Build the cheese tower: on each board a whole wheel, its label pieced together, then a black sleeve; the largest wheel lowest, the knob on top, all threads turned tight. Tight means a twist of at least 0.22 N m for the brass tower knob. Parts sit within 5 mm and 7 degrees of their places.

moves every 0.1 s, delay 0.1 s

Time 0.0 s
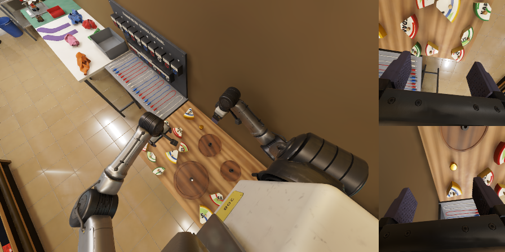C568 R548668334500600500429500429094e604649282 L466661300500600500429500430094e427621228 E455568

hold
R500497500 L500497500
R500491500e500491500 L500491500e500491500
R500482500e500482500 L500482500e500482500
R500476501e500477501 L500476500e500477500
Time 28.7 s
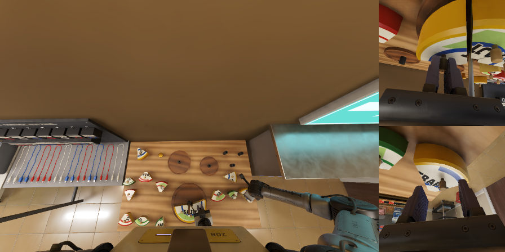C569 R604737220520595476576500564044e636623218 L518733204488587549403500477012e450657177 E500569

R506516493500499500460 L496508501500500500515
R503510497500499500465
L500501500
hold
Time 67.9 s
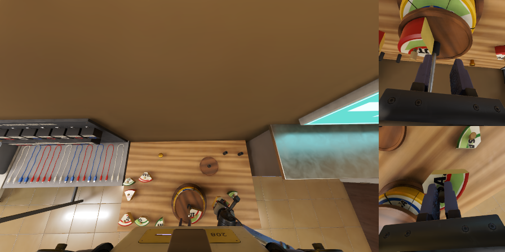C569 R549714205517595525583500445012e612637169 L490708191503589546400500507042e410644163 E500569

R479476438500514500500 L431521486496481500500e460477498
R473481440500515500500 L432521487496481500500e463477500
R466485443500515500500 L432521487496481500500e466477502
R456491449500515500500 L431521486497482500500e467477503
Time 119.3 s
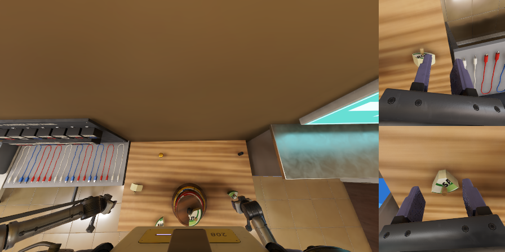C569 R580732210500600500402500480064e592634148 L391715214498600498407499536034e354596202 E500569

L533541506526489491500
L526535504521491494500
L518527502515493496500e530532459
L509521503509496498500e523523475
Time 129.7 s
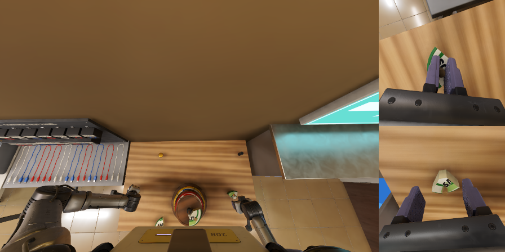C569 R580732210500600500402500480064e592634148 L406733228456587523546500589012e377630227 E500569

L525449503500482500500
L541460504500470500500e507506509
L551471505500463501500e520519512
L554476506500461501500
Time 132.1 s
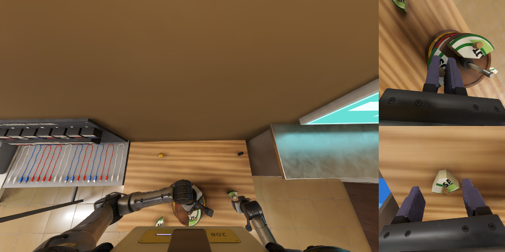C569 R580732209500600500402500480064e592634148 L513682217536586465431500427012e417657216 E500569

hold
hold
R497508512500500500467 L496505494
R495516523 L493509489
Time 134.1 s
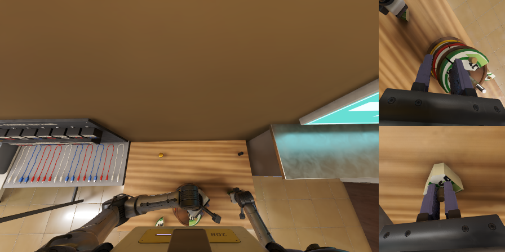C569 R578743219500600500402500479012e589644159 L522678214536586465430500428036e425659215 E500569

R500461499 L550500468500502500500e550504488
R498457498500498500500 L533500451e532502475
R490458493500494500500 L507500440500501500500e507501467
R483462488500489500500 L486500438500501500500e486500464
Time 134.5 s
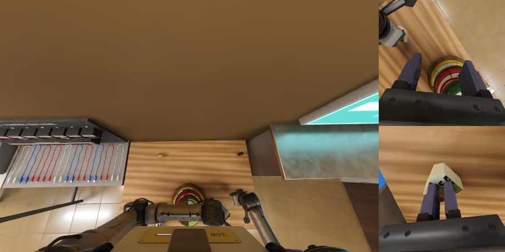C569 R577726219500600500403500477012e592638153 L541678199535587464429500430064e445661211 E500569

R474469482500482500500 L468500441500502500500e469498466
R469476477500478500500 L459500448e458495471
R467480475500477501500 L450503457500501500500e448491478
R466482475500476501500 L444508466500501500500e441487485
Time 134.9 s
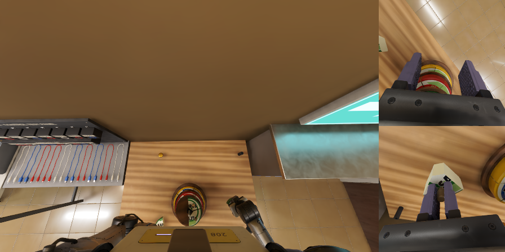C569 R566714211500600500412500452012e596630146 L527678175534587464428500431064e435661197 E500569

R466482475500476500500 L441519479500502500500e437484495
R466481475500476500500 L442529490e437480505
R467481475500476500500 L446538500500501500500e443478513
R467481476500476500500 L449542506500501500500
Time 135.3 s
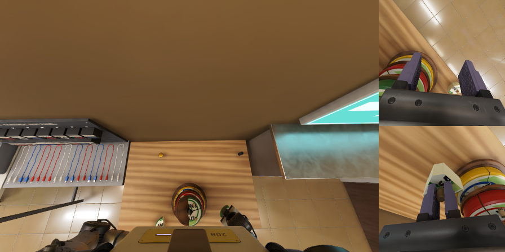C569 R552706200500600500435500424012e597625142 L502688167534587463426500432064e409654194 E500569

R467482476500476500500 L450544509500502500500
R467482475500476500500 L450545510
R467481475499477500500 L450545509500501500500e470480517
R466481475499477500500e500506505 L450544509500501500500
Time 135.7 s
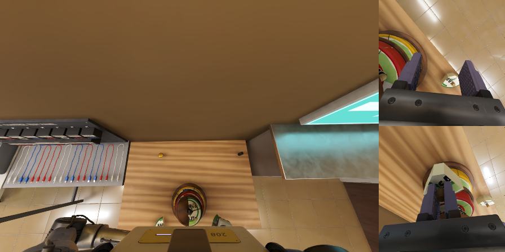C569 R535696188500600500470500405012e595623139 L478709171533587463425500434064e386642202 E500569

R467482476500477501500e500508507 L451543510500501500500
R468482475500476501500e493506501 L454541509500501500500
R466481475500476500500e484505497 L462533506
R465482479500475500500e480507497 L472524505500501501500
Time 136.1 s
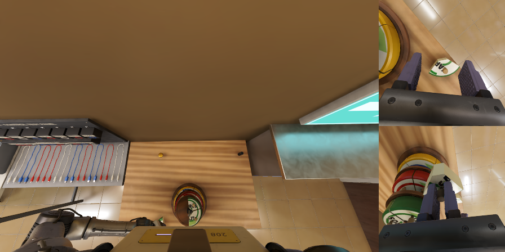C569 R521688177500600500505500400012e592626140 L458726174533587462424500435064e380636208 E500569

R464484486500474500500e476512501 L485513503
R463487494500474500500e472517505
R462491506500474500500
R462495515499474500500e462522511
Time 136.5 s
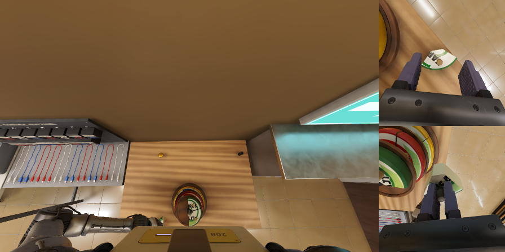C569 R505683175500600500542500409012e580633142 L454729175532587462423500436064e380636209 E500569

R463497523499475500500e461523515
R466499526500477501500
R474501529500480501500
R483503528500484500500
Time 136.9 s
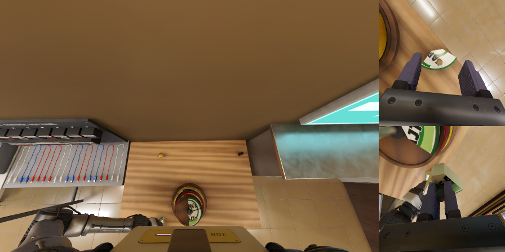C569 R492682184500600500568500427012e568640147 L454729175532587462423500436064e380636209 E500569

R496506524500490500500
R505507519500496500500
R507504511
hold
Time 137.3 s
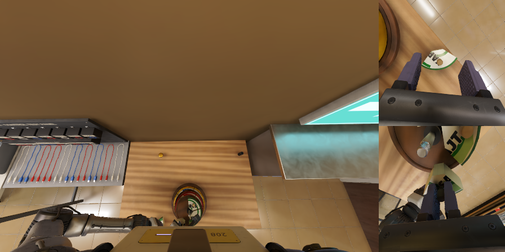C569 R491684193500600500577500436012e563647156 L455729175532587462423500436064e380636209 E500569

hold
hold
R505505506 L500511501500500500467
R509509512500501500500 L499521501
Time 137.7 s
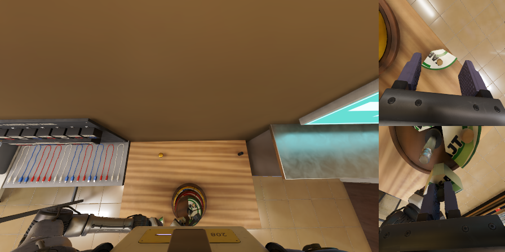C569 R492685194500600500577500436012e564647157 L454731175532587462423500436064e381637209 E500569

R509510513 L501523500
R506508508500501500500 L501519497
R503507503 L502516495
R501507501500500500515 L504515495500500500460
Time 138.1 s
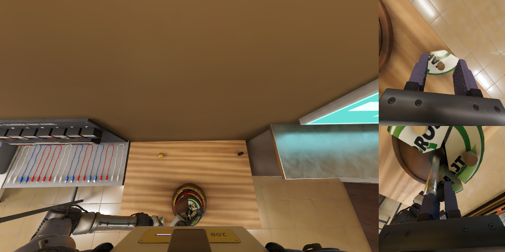C569 R495688198500600500576500435012e566648159 L455739175532587462423500436039e384640209 E500569

R500505500 L503509497500500500466
hold
hold
hold
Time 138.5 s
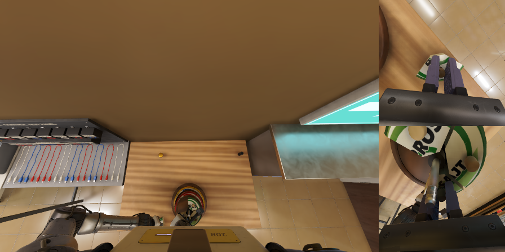C569 R495690198500600500576500435024e567649160 L456742174532587462423500436012e387643208 E500569

hold
R500498500 L500498500
R498486496 L500486500
R497475489501500500537 L500470500
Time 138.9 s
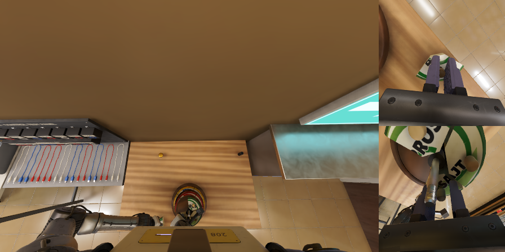C569 R495689198500600500576500435027e567649160 L456741174532587462423500436012e387642208 E500569

R504476475502499498500 L499454500e475479498
R518483464504498496500 L500442501e472474499
R538492464506498495500 L502438509e473473503
R553498475508497494500 L503439518500501499500
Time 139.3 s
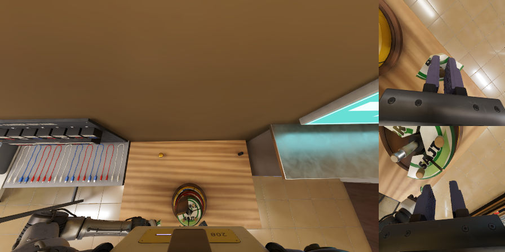C569 R499680186503600504577500436030e570644153 L455720174531587462423500436012e378634207 E500569

R559505502508497493500 L505446533
R557511527508497494500 L505452543499502500500
R551518545508497494500 L505456550
R546523551507497494500 L507458550500502500500e494486530
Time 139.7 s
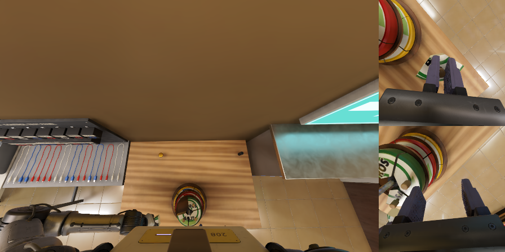C569 R524683190512598516580501440064e593639155 L457698189531587461422500437012e369624213 E500569

R542525553507497494500 L513461549500503500500e501494533
R542525554508497494500 L523465547500503499500e511505535
R542525553508497495500 L539476538500503499500e527523535
R542524552508497495500 L551487528500502500500e544537534
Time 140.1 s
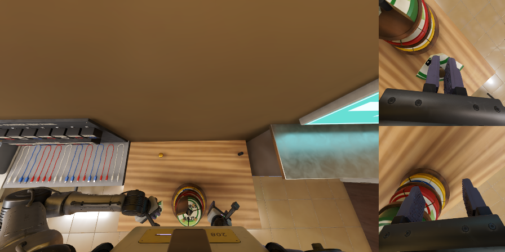C569 R542694213519594528583500443064e608640169 L464682209530587460420500440012e370622226 E500569

R543524553508497495500 L556497517500502500500e551539529
R542524552507497495500 L550502507e549534520
R541525552507497495500 L538505498
R541525552508497495500 L527507492
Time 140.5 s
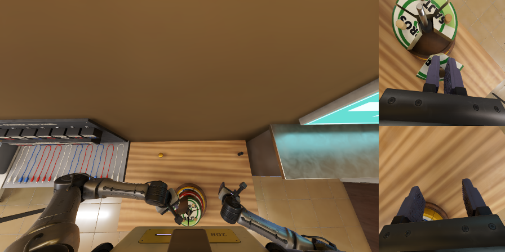C569 R562706238525588540585500448064e620638186 L488681215529587459418500442012e393640239 E500569

R541524552508497495500 L514505493
R541524552508497496500
R541524553508497496500
R541524552508497496500
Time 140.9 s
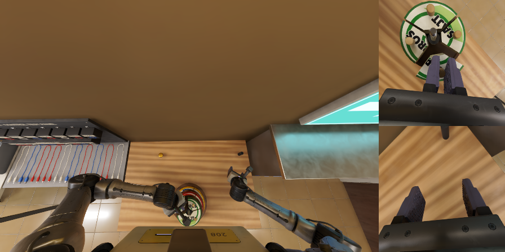C569 R580717261529581552587500452064e624637197 L491682213529587459419500442012e397642238 E500569

R541523551508497496500
R539522548508497496500
R531518539507498497500
R521513528505498498500
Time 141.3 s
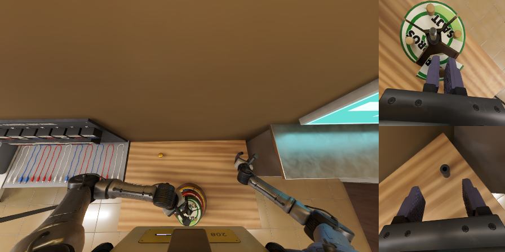C569 R595725279531573561589500455064e623638204 L491682213529587459419500442012e396642238 E500569

R510507514
R504502504500500499500
R500500499
hold
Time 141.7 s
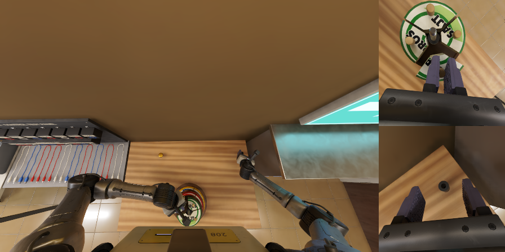C569 R600728285531571563590500456064e621640208 L491682213529587459419500442012e396642238 E500569

hold
hold
R501514502500500500478 L506504497
R502527505 L510509493
R502529507 L510509493
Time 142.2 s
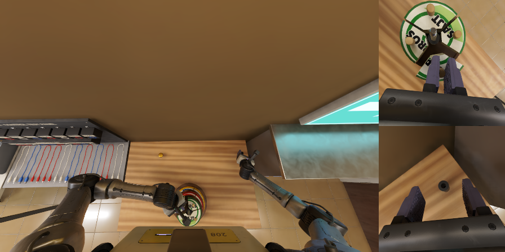C569 R600730285531571563590500456064e620641208 L492683212529587459419500442012e397643238 E500569

R504524508 L506508495
R505519509 L503507498
R505515509500500500460 L501507499500500500515
R502509506500500500460 L500505500
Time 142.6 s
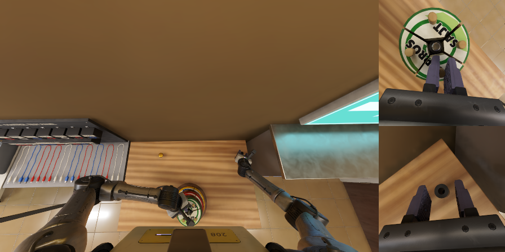C569 R602742289531571563590500456037e611647214 L495687210529587459418500442012e400646236 E500569

R500503502500500500467
L500501500
hold
hold
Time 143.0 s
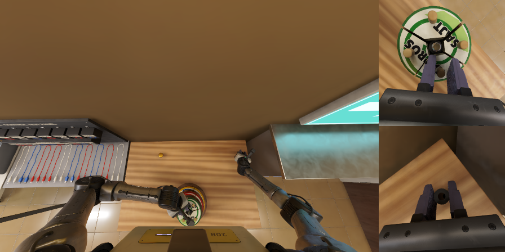C569 R602743290531571563590500456023e610647214 L495688210529587459418500442027e400646236 E500569

R501498500 L500498501
R501485500 L496486504
R500469500 L490478509501501501537e491491512
R497452500 L481490522503504502500
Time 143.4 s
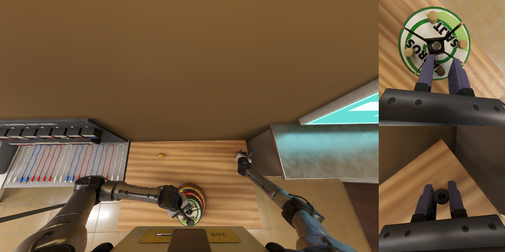C569 R602741290531571563590500456023e612646213 L495686211529587459419500442027e400645236 E500569

R491443497501499500500 L473511534506508504500
R475448488500497500500 L468528543508511505500
R459459479500496500500 L466538547509513506500
R447470474500495500500 L465541548510513505500e490483516
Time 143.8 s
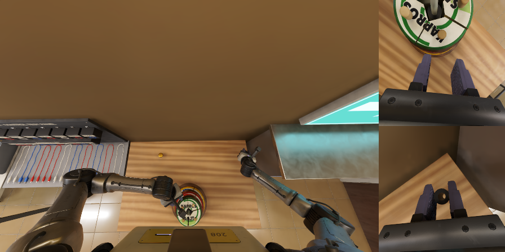C569 R597719288530571564591500458023e625636209 L484688224521591464413500451041e393638243 E500569

R443476472501494500500 L466541549510513505500e492485515
R441479472501494500500 L466541549511512504500e495488512
R441480471500494500500 L466541549511513503500
R441479471500494500500 L466541549511513503500
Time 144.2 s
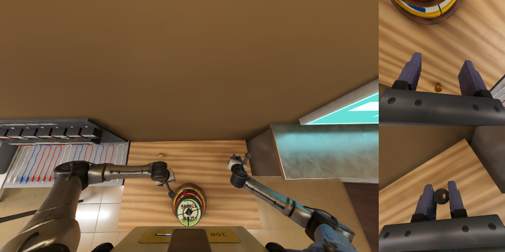C569 R571706274524571566594500466023e620640202 L468708247507597477404500471064e390631251 E500569

R442479471500494500500 L467541550511513503500
R442479472500495501500 L468540548511512502500
R442480472500495501500 L470537546511511501500e506499508
R442479471500494500500 L475529537509510501500
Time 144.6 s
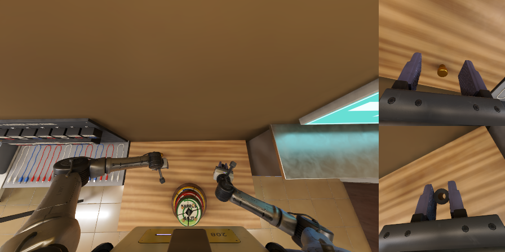C569 R549698264519571568596500473023e612646198 L456724266501599490401500487064e391630253 E500569

R442479471500494500500 L482521527507507501500
R443479471500494500500 L492511513504504500500
R443479470500494500500 L498503504
R447474469500494500500 L500500500
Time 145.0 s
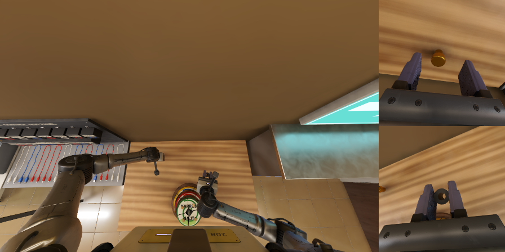C569 R524689251513571569598500481023e595654192 L448734278500600500400500498064e393631255 E500569

R453469467500494500500
R467460463500493500500
R480453461500493501500
R492454461500494500500e490492467
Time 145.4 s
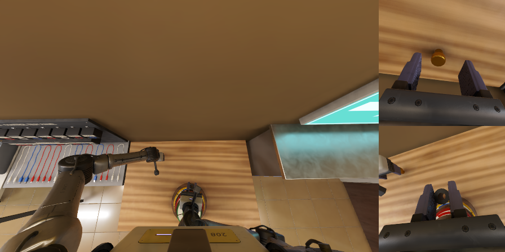C569 R504673234506571570600500492023e579657183 L447734278500600500400500498064e393631255 E500569

R497460461501495500500e494488460
R500475462501497500500e501487465
R500490465500498500500
R500501468500498500500
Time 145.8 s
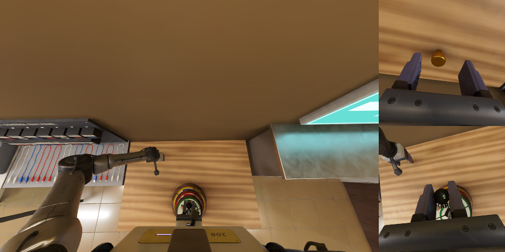C569 R502658218501571571600500498023e578652168 L448734278500600500400500498064e393631255 E500569

R500505472500498500500
R501504483
hold
hold
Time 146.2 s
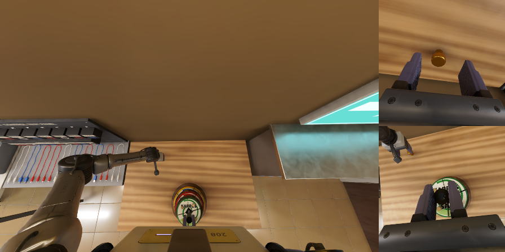C569 R502660209500571571600500500023e580649165 L448734278500600500400500498064e393631255 E500569

R500500500
R500501500
R499505499
R499509498
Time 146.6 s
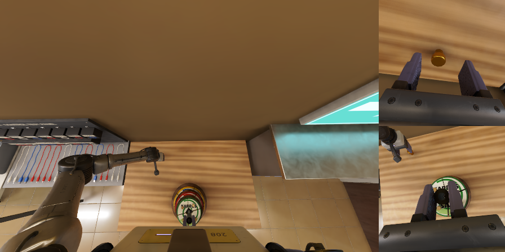C569 R502661208500571571600500500023e580649165 L448734278500600500400500498064e393631255 E500569

R500512498
R500513499
R500513500
R500512500
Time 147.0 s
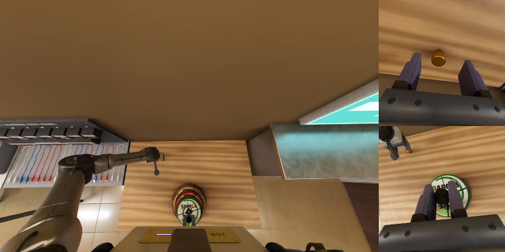C569 R502666208500571571600500500023e582650166 L448734278500600500400500498064e393631255 E500569

R500507500
hold
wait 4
R499499499
hold
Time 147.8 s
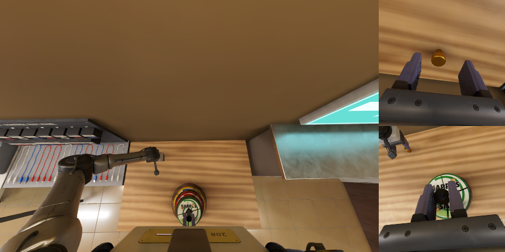C569 R502668208500571571600500500023e582650166 L448734278500600500400500498064e393631255 E500569

hold
hold
R500512499
R500523499
R500523500e504503509
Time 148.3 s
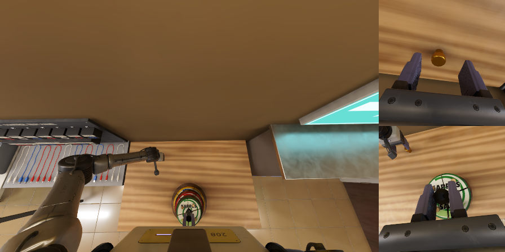C569 R502669208500570571600500500023e582650166 L448734278500600500400500498064e393631255 E500569

R500518500
R500515500
R500512499
R500507499
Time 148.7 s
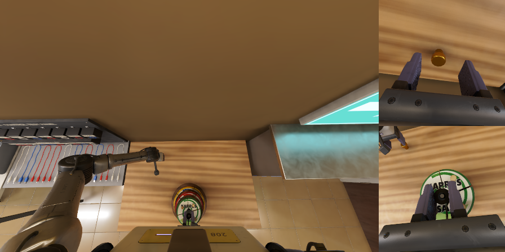C569 R502678208500571571600500500023e583651169 L448734278500600500400500498064e393631255 E500569

hold
hold
hold
L500510506500500500489
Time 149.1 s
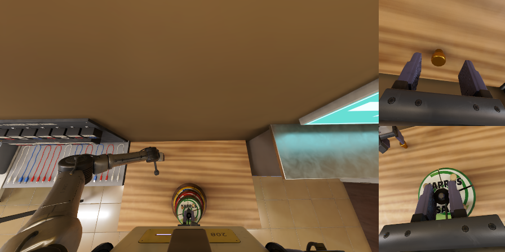C569 R502680208500571571600500500023e583651169 L448734278500600500400500498064e393631255 E500569

L500520513
L501526517
L500527517
L500524512
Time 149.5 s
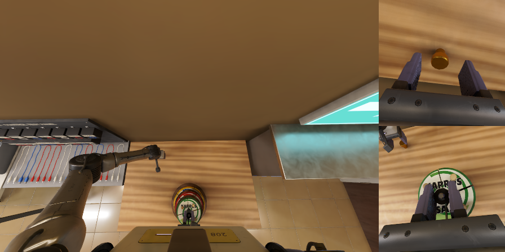C569 R502680208500571571600500500023e583651169 L448742284500600500400500498062e399634256 E500569

L500520507
R500503499 L499518503
R500506499500500500519 L500516501500500500460
L500509500500500500460
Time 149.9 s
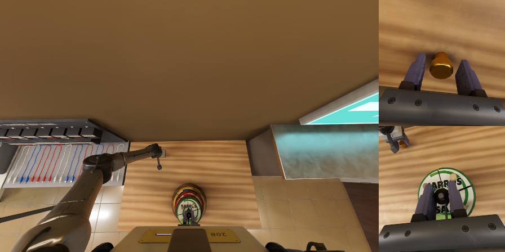C569 R502680208500571571600500500023e583651170 L448751287500600500400500498049e408639256 E500569

L500503500500500500460
R499501500 L499500499500500500464
hold
hold
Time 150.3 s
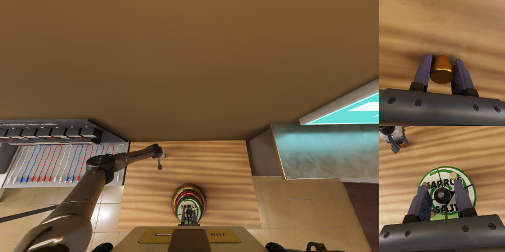C569 R502681208500571571600500500042e583651170 L448752287500600500400500498035e410640256 E500569

R500498498 L500498500e499497504
R500490491 L500485500
R500481483 L500469501
R502476476 L501453499
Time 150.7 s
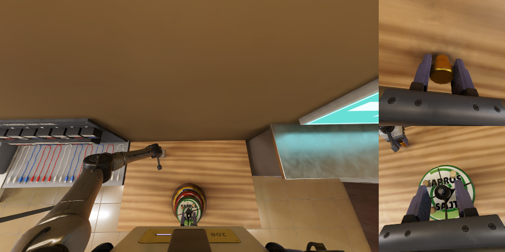C569 R502677204500571571600500500042e583650167 L448746287500600500400500498035e405636257 E500569

R507477472499500500522 L506443495500501500500e465472506
R521485468496500500500 L519444485500503500500e474477505
R535494467493500500500 L531452474500506500500e487487503
R550505473491500499500 L542462465499508500500e500498503
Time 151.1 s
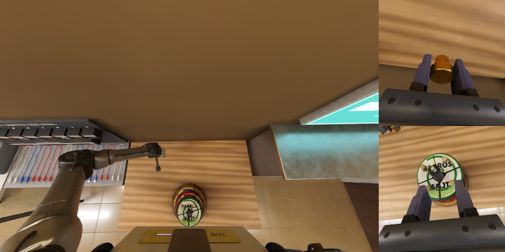C569 R510670191499575566600501500045e592643160 L455723280500600500400500503035e394627259 E500569

R556514485490500499500 L545467462499508500500e509504504
R556523504489500500500 L546469462500508500500e516508505
R552527520489500500500 L546470461500508500500e521510506
R547530532490500500500 L546471462500509500500e526513507
